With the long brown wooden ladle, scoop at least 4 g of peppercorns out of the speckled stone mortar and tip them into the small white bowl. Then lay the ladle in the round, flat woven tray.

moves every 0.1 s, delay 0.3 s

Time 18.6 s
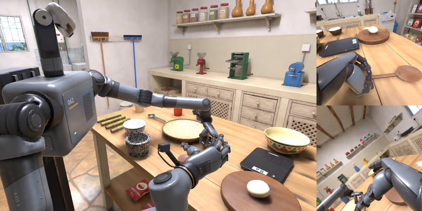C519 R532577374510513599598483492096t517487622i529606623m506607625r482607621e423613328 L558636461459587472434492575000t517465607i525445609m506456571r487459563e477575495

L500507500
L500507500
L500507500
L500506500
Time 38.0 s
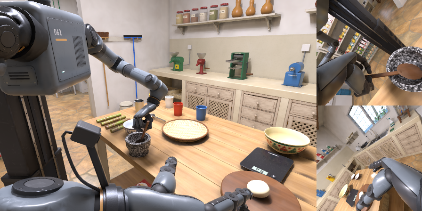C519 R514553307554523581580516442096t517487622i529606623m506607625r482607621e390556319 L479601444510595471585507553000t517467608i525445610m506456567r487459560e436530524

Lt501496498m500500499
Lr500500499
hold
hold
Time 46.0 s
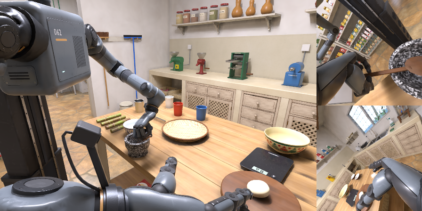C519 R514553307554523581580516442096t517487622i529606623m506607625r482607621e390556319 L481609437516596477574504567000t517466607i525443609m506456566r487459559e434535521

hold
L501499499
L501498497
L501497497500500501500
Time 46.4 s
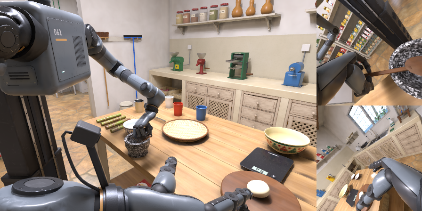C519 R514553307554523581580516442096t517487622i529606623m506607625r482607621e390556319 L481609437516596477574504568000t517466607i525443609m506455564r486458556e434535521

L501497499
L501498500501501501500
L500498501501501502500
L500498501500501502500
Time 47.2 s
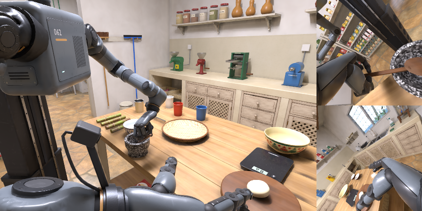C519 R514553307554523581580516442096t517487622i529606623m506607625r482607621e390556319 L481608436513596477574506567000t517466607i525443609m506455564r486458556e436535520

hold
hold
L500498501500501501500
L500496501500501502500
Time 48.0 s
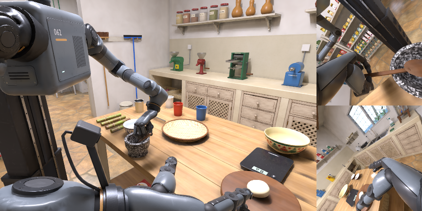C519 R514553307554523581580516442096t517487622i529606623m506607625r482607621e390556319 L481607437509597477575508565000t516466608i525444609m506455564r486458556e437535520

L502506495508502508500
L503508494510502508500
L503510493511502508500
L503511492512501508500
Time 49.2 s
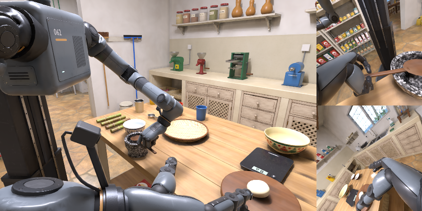C519 R514553307554523581580516442096t517487622i529606623m506607625r482607621e390556319 L483616432482597515576505565000t516466608i525444609m506455564r486458556e457542501

L501507497510500505500
L500505498511500504500
L500502500509500503500
L500499501505500502500
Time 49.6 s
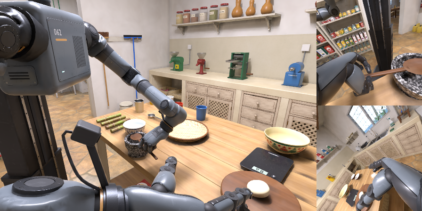C519 R514553307554523581580516442096t517487622i529606623m506607625r482607621e390556319 L484619431475593526576502565000t516466608i525444609m506455564r486458556e461543494

L500499501502500501500
hold
hold
hold
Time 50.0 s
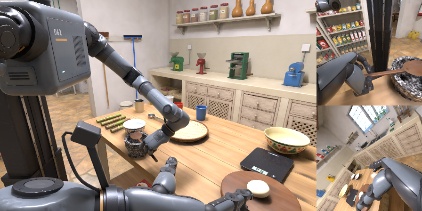C519 R515553307554523581580517442096t517487622i529606623m506607625r482607621e390556319 L483619432471589536576498565000t516466608i525444609m506455564r486458556e464544488

hold
hold
hold
hold
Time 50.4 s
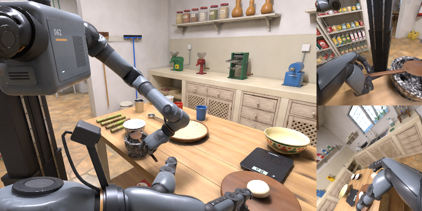C519 R515553307554523581580516442096t517487622i529606623m506607625r482607621e390556319 L483619432471589536576498565000t516466608i525444609m506455564r486458556e465544488

hold
L500499502501500501500
L499499506
L499498513501500502500
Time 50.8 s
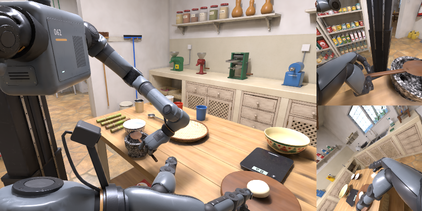C519 R514553307554523581580516442096t517487622i529606623m506607625r482607621e390556319 L483619432471589536576498565000t516466608i525444609m506455564r486458556e464544488

L499497520501500503500t503492496
L499495525500500504500
L499495530500500504500
L498497533499500504500
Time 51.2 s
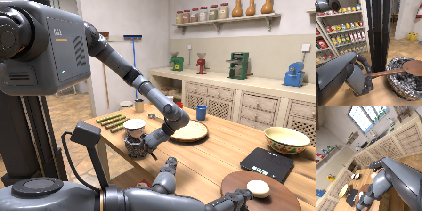C519 R515553307554523581580517442096t517487622i529606623m506607625r482607621e390556319 L483619436469587537576499565000t516466608i525444609m506455564r486458556e464543490

L498498535499500504500
L499497535499499502500
L499497534498499501500
L499497532497500501500
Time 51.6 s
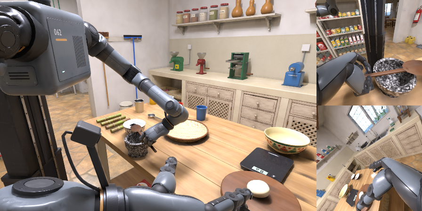C519 R515553307554523581580516442096t517487622i529606623m506607625r482607621e390556319 L482617449464586536576504565000t517466608i525444609m506455564r486458556e462541497

L499495527496500500500
L498491521492500497500e489486523
L497487515488500495500
L496484511485500493500
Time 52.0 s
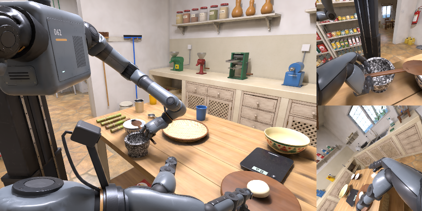C519 R514553307554523581580516442096t517487622i529606623m506607625r482607621e390556319 L481616463463587532575508565000t517466608i525444609m506455564r486458556e457538505

L496483509483500492500
L495483509482500492500
L495483510482500492500
L494482512483500492500
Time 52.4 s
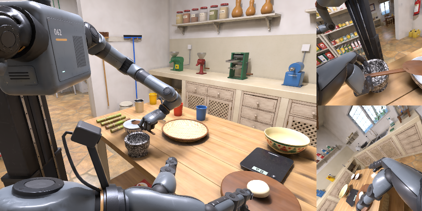C519 R515553307554523581580517442096t517487622i529606623m506607625r482607621e390556319 L480610468471595515576513563000t517466608i525444609m506455564r486458556e451531516

L494481514483500492500
L493479515483500493500
L492477515482500493500
L492475516482500492500
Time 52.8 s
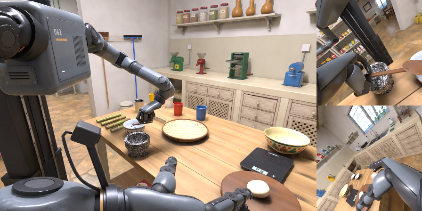C519 R515553307554523581580516442096t517487622i529606623m506607625r482607621e390556319 L478603472484598490579519559000t517466608i525444609m506455564r486458556e440523526

L493473515483500492500
L493471507485499493500
L492472498487497494500
L492474488490495495500e490469504
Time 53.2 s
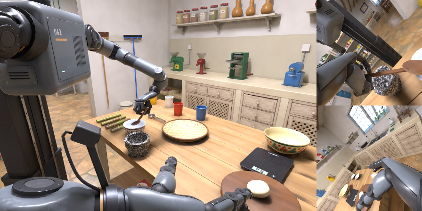C519 R514553307554523581580516442096t517487622i529606623m506607625r482607621e390556319 L475592478497594465581523553000t517466608i525444609m506455564r486458556e430512533

L492477480491494496500e494470503
Re500500501 L490481476491493496500e492475501
Re501500501 L488485476490492494500e486482501
L485488477489492493500e482488500
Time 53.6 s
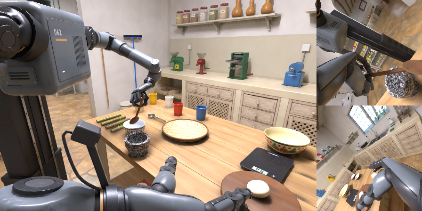C519 R514553307554523581580516442096t517487622i529606623m506607625r482607621e390556319 L473580475508586449581524554000t517466608i525444609m506455564r486458556e423498536

L485491480489493493500e478495501
L488494485491495495500e479501501
L491496491494497497500e484507501
Re499502498 L496499495
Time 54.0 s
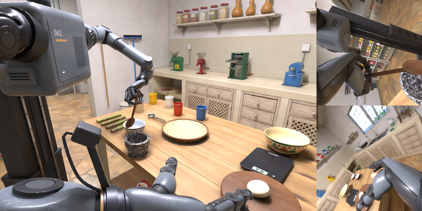C519 R515554307554523581580516442096t517487622i529606623m506607625r482607621e390556319 L468574464522576439577525559000t517466608i525444609m506455564r486458556e417489536

L500500498499500499500
L501500500
hold
hold
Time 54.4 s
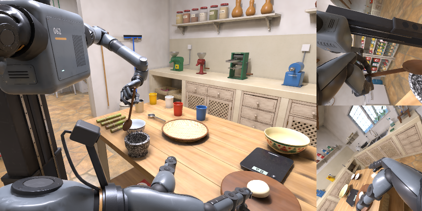C519 R514554307554523581580516442096t517487622i529606623m506607625r482607621e390555319 L465572461527571435576526560000t517466608i525444609m506455564r486458556e411490537

hold
hold
L499501503498497499500
L497501507496493497500e475507498
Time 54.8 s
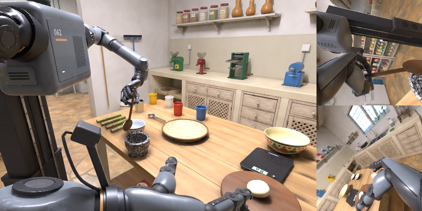C519 R514553307554523581580516442096t517487622i529606623m506607625r482607621e390556318 L465572461528570434576526560000t517466608i525444609m506455564r486458556e410490537

L494501511494489494500e457514497
L491502514494487492500e448519491
L492503513495488493500e449522488
L495504508496491494500e462521487
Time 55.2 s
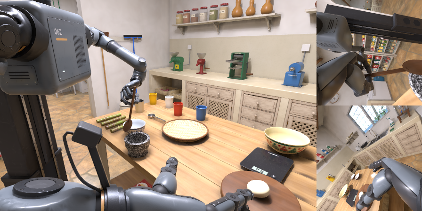C519 R515553307554523581580517442096t517487622i529606623m506607625r482607621e390555319 L465572462534567434573526564000t517466608i525444609m506455564r486458556e406492536

L501504501497495497500e478518491
L506503496499498499500e495513496
L508502495e501512498
L507501495e502512498
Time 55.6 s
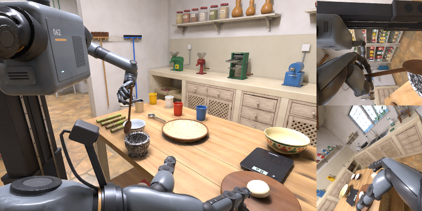C519 R514553307554523581580516442096t517487622i529606623m506607625r482607621e390556319 L462573467551558436564524573000t517466608i525444609m506455564r486458556e386500531

L506500495e502511498
L507500494e503510499
L512502491502499503500e508515499
L519504487504498506500e515516501
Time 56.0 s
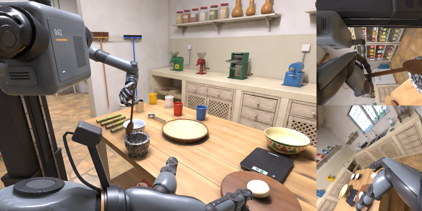C519 R515553307554523581580517442096t517487622i529606623m506607625r482607621e390556319 L466574465552557436564524573000t517466608i525444609m506455564r486458556e384506530

L527508483507496509500
L532512481509495513500
L534515483509493514500t503492497i499508495
L533516485509492514500
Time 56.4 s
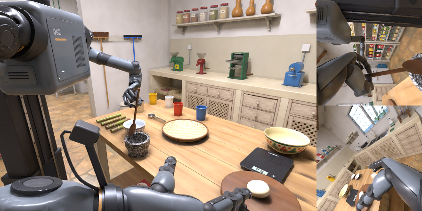C519 R514553307554523581580516442096t517487622i529606623m506607625r482607621e390556319 L472576461549563440561525576000t517466608i525444609m506455564r486458556e388512530

L531518488509491514500
L529517492508489513500e538507498
L522513500505486509500e519500500
L515509506502483505500
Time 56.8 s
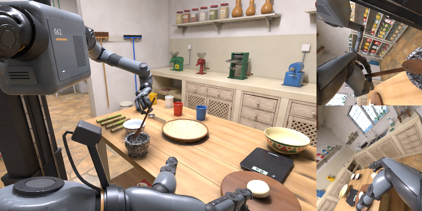C519 R515553307554523581580517442096t517487622i529606623m506607625r482607621e390555319 L486583454539579453547526584000t517466608i525444609m506455564r486458556e407515533

L508505511500482502500
L503502514500482500500
L501501515501481499500
L501501515501481499500
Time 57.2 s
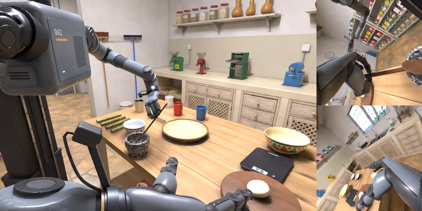C519 R515554307554523581580517442096t517487622i529606623m506607625r482607621e390556319 L495589455538586466525526593000t517466608i525444609m506455564r486458556e417516533

L501501515500481499500e492478504
L500501516500481499500e499472504
L498500515500482500500e510463504
L496500514500482500500
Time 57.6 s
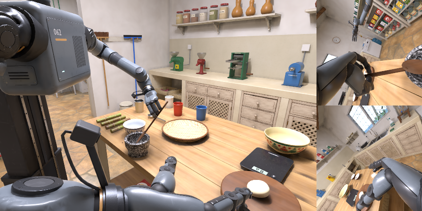C519 R514553307554523581580516442096t517487622i529606623m506607625r482607621e390556319 L496589462546586478498525597000t517466608i525444609m506455564r486458556e411509535

L496500515500482499500
L496500517501481499500
L493500517501481499500
L492500516501481499500
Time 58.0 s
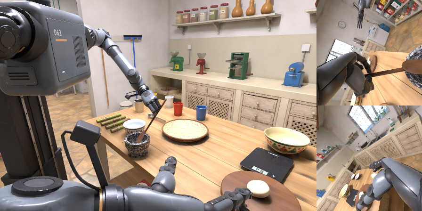C519 R514553307554523581580516442096t517487622i529606623m506607625r482607621e390556318 L495589468551586491472526593000t517466608i525444609m506455564r486458556e415494537

L490501515501482500500
L490501514500482500500
L490501514500481499500
L489501512500482499500
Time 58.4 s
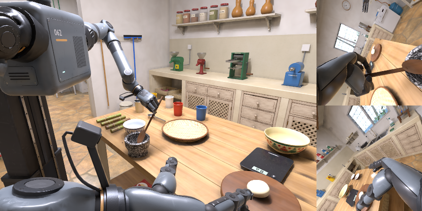C519 R515553307554523581580517442096t517487622i529606623m506607625r482607621e390556318 L492589476552585506448526581000t517466608i525444609m506455564r486458556e421483536

L489501510500483499500e490509502
L488501509500483499500e473518504
L487501507499484498500e450531503
L487500507499485497500e428541497
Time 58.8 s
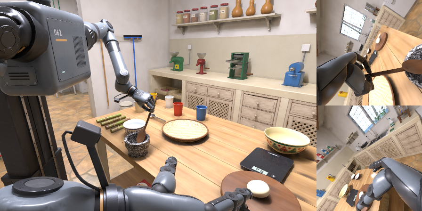C519 R515553307554523581580516442096t517487622i529606623m506607625r482607621e390556318 L488590482549585520428527564000t517466608i525444609m506455564r486458556e420482535

L488500508500486497500e413549483
L489500508500487497500e409551466
L490500506500487497500e417550450
L490500504500487497500e426546437
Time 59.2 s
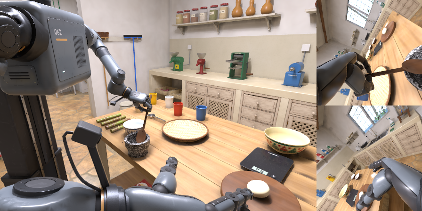C519 R515553307554523581580517442096t517487622i529606623m506607625r482607621e390556319 L482590485546584530416530545000t517466608i525444609m506455564r486458556e400494536

L490500502500487497500e436541423
L489500501500487496500e448534415
L490500501500488496500e465523422
L492500501500490497500e479514436
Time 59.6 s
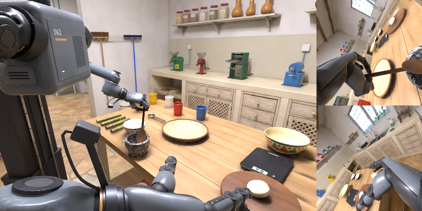C519 R514553307554523581580516442096t517487622i529606623m506607625r482607621e390556319 L477590488542582539410533528000t517466608i525444609m506455564r486458556e365515515

L496500501500494498500e490507460
hold
hold
L500501500
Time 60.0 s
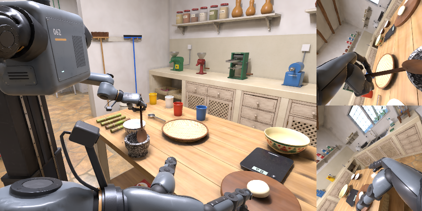C519 R514553307554523581580516442096t517487622i529606623m506607625r482607621e390556319 L473590489539580546408537513000t517466608i525444609m506455564r486458556e350526483

hold
hold
L499501497501499500500
L498503495503497500500e497505473
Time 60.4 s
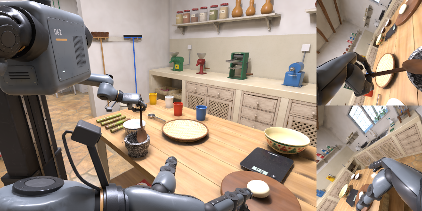C519 R515553307554523581580516442096t517487622i529606623m506607625r482607621e390556319 L473590489539580546408537513000t517466608i525444609m506455564r486458556e349527479

L497505494503496500500
L497508494503497501500
L497509496502498501500e501504487
L499509499e501503498
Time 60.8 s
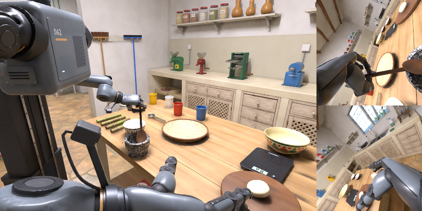C519 R514553307554523581580516442096t517487622i529606623m506607625r482607621e390556319 L472591488537578550408537511000t517466608i525444609m506455564r486458556e349528474

L503507501500504500500e503502520
L506504500500509500500e506498542
L509502499500513500500e510495557
L511500498499515500500e516492562
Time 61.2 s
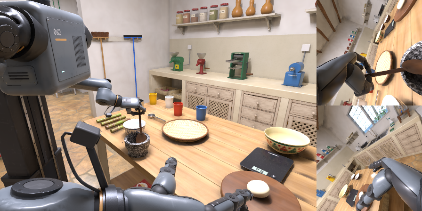C519 R514553307554523581580517442096t517487622i529606623m506607625r482607621e390556319 L471595486536578552407536510000t517466608i525444609m506455564r486458556e349529467

L512500497499516500500e521489561
L512500496500516500500e525486555
L512500496500517500500e528485550
L511500495500516500500e529484544
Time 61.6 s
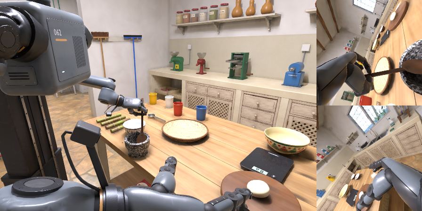C519 R514553307554523581580516442096t517487622i529606623m506607625r482607621e390556318 L476596486546578544411536528000t517466608i525444609m506455564r486458556e353528488

L511500494500516500500e531484540
L510500493500516500500e531484534
L510500493500516500500
L509500492500516501500
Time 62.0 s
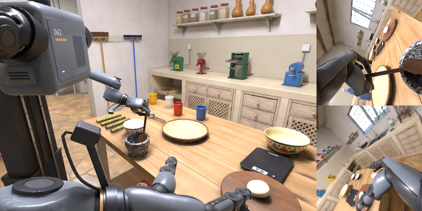C519 R514553307554523581580516442096t517487622i529606623m506607625r482607621e390556319 L481596483555577531421536549000t517466608i525444609m506455564r486458556e364522510

L509500492499516501500
L509499491499516500500e526489517
L508500491500516500500
L507500490500516500500
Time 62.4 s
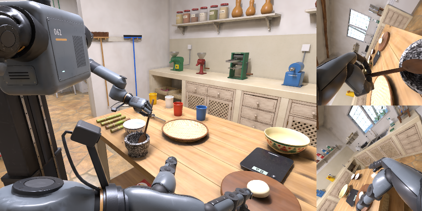C519 R514553307554523581580516442096t517487622i529606623m506607625r482607621e390556319 L486596479560578517435536567000t517466608i525444609m506455564r486458556e376515523

L506500490500516500500
L506499490500516500500
L506499489500517500500
L505500489499516500500
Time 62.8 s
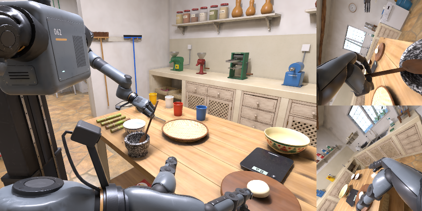C519 R515553307554523581580516442096t517487622i529606623m506607625r482607621e390556319 L489596475563578502453536580000t517466608i525444609m506455564r486458556e387512529

L504500489499516500500e518501505
L503499488500516500500e520500505
L503499488500516500500
L502500488500516500500
